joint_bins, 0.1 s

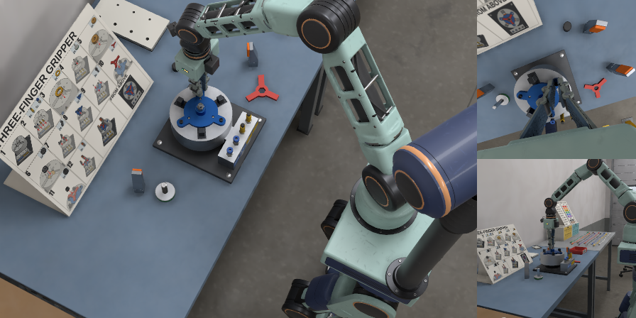R joints 27 41 23 95 -20 49 9, 548 -100 129, -1 0 -100, -9 -100 0, 9. Torso joints 408. Base. Camera 49 682 1849, 17 -35 -92, -89 -47 1

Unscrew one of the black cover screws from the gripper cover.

135 130 137 128 121 129 91 0 128 128 128 128
